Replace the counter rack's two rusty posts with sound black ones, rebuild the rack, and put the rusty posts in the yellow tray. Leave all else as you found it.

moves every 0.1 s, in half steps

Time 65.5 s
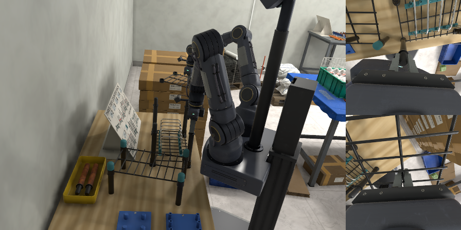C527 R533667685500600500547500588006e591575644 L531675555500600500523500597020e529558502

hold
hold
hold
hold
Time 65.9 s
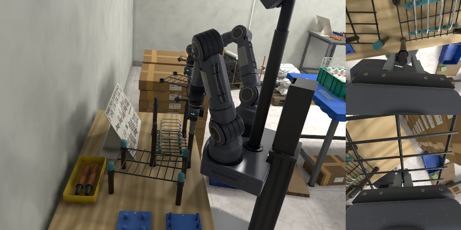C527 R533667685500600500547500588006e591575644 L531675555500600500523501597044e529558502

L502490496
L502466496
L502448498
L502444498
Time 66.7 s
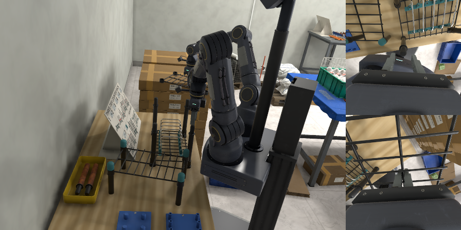C527 R533667685500600500547500588006e591575644 L531662554500600500523500597044e535557491

R494486476500508500500 L477496481500500502492
R487480453500516500500 L452492463500498502500
R481474429502522500500 L432494444500496500500
R477476415500524500500 L422500433500496500500
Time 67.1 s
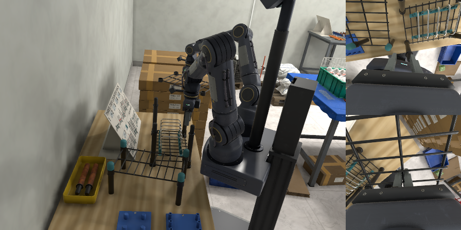C527 R530665676500600500557500582006e591571640 L522661548500600500521500598036e537557485

R474476405500528500500 L419508429500496500500
R473480399500530500500 L421514429500496500500
R473484396500532500500 L419516427500496502500
R475486395498530500500 L421518427500496502500
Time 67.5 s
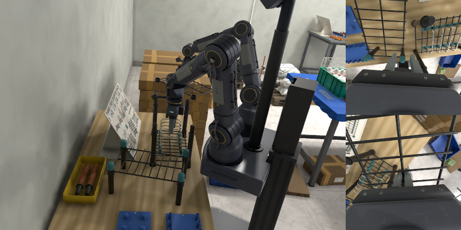C527 R524661654500600501575499567006e590567632 L504664532500600500518500598036e539558480

R475490395498530500500 L421522429
R473494396500532500500 L423524431500496502500
R473496398500532500500 L436518442
R475496395498530500500 L453514457
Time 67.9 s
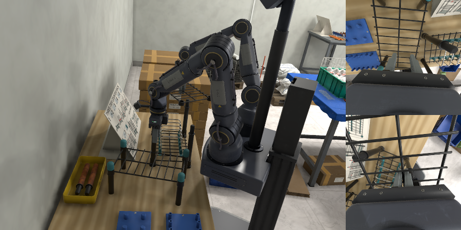C527 R518661632500600501589499546006e586564626 L487669518500600501516499599036e535559481

R475498395498530500500 L477508477498498500500
R475500399500530500500 L496502494
R475502399500532500500 L500498500
R475502399498530500500
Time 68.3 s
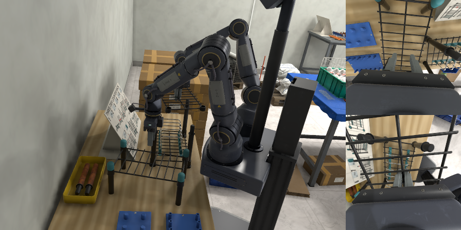C527 R512662609501600501597499523006e579563618 L484670515500600500515500599036e533559482

R476504403498528500500e458506469
R481506417498524500500
R489516447500516502500
R497522478500508502500
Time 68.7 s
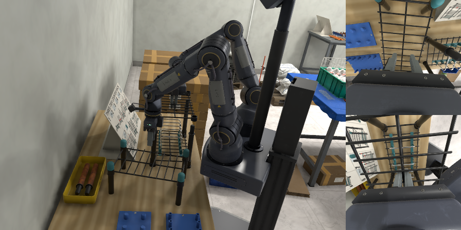C527 R507664592501600500600499505006e570564611 L484670515500600500515500599036e533559482

R502516494
hold
hold
R502494502
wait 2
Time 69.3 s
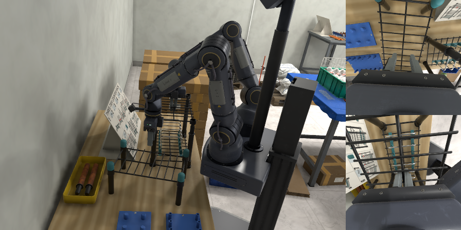C527 R507668591500600500600500503006e569565611 L484670515500600500515500599036e533559482

R502496502 L504498502
R502496504
hold
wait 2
R504496498
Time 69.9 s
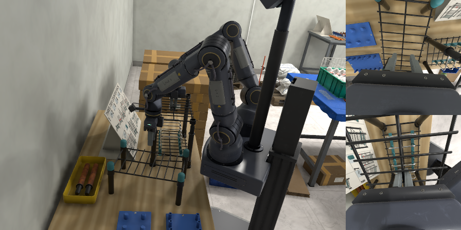C527 R507668591500600500600500503006e569565611 L484670515500600500515500599036e533559482

R506498496
R506500494
R504502496
R502506500
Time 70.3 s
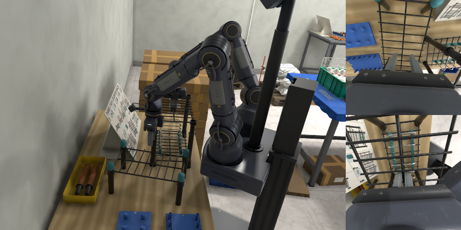C527 R507669590500600500600500503006e569565611 L484670515500600500515500599036e533559482

R502506502498500500500
R502506500
R502506500
R502506500
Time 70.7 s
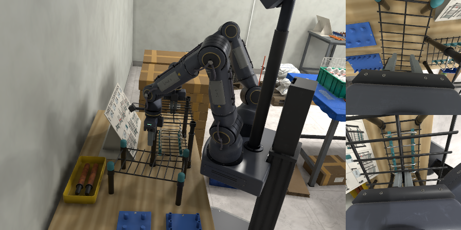C527 R507671591500600499600500503006e567566611 L484670515500600500515500599036e533559482

R504504500500498500500
hold
hold
hold
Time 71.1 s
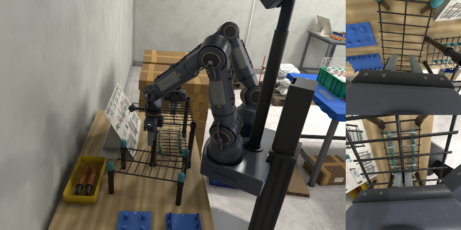C527 R508673591501600499600499504006e567566611 L484670515500600500515500599036e533559482

hold
R502508500
R502524500
R502528500
